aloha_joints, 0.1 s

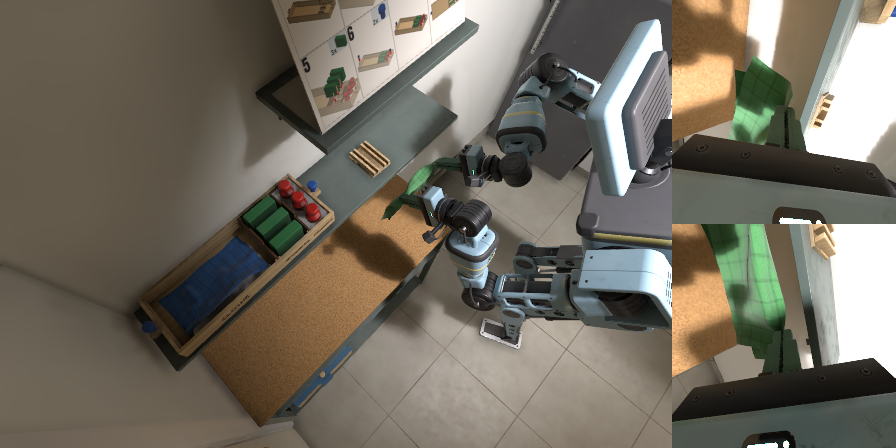R joints 136 4 -96 104 -135 98 21, 558 43 1049, 87 -9 -48, 46 -17 87, 2. L joints 72 7 -7 121 17 -100 -87, 613 198 1048, 85 -21 -49, 47 -15 87, 2. Torso joints 366. Base. Camera 521 746 1978, 23 -38 -90, -90 -43 -4
[1.254, 0.126, -0.117, 2.108, 0.294, -1.738, -1.519, 0.02, 2.377, 0.068, -1.676, 1.820, -2.348, 1.713, 0.373, 0.01, 0.366, 0.000, 0.000, 0.000]

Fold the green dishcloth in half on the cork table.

[1.360, 0.106, -0.113, 2.093, 0.296, -1.784, -1.506, 0.00, 2.461, 0.074, -1.645, 1.809, -2.312, 1.728, 0.321, 0.00, 0.368, 0.000, 0.000, 0.000]
